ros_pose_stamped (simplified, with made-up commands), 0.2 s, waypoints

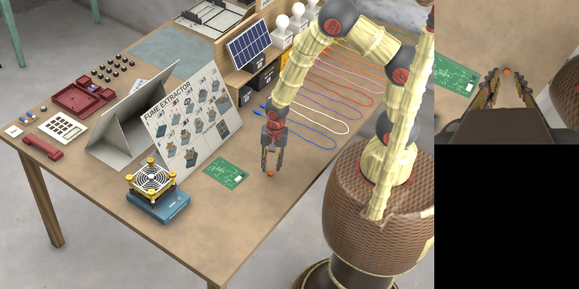R 411 78 855, 0 0 -100, -86 -50 0, 36. Base. Camera -287 1284 2323, 44 -56 -70, -79 -62 0
pose: {position: {x: 0.4107, y: 0.0785, z: 0.8549}, orientation: {x: 0.867, y: -0.498, z: -0.002, w: 0.000}}
gripper: {position: 0.0358}
base: {forward: 0.0000, left: 0.0000, turn_left: 0.000}

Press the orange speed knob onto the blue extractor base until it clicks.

pose: {position: {x: 0.4104, y: 0.0782, z: 0.8332}, orientation: {x: 0.868, y: -0.497, z: 0.000, w: -0.001}}
